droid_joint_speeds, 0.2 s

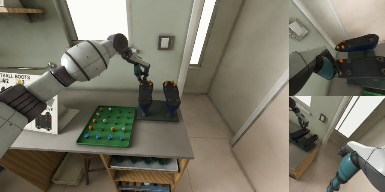R joints 105 82 -17 124 -84 109 -142, 466 -433 470, 0 0 -100, 100 0 0, 119, tips 21 -14 152, 30 130 154, 6 130 155. L joints 109 32 -62 81 86 -72 -17, 863 52 184, 1 -1 -100, -48 88 -2, 0, tips 20 -51 153, 25 -66 155, 9 -54 85. Torso joints 369. Base. Head 3 36. Camera 241 5 515, 81 4 -59, 5 -100 0

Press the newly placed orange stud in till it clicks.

[0.00, 0.02, 0.01, 0.01, 0.02, -0.01, 0.00, 0.00, 0.000, 0.000, 0.000, 0.000, 0.000, 0.000, 0.000, 0.000, 0.000, 0.07, 0.00, 0.04, 0.02, 0.02, -0.08, 0.04, 1.00, -0.003, 0.078, 0.009, -0.011, -0.075, 0.012, 0.000, 0.000, 0.028, 0.000, 0.000, 0.000, 0.00, 0.00, 0.00]
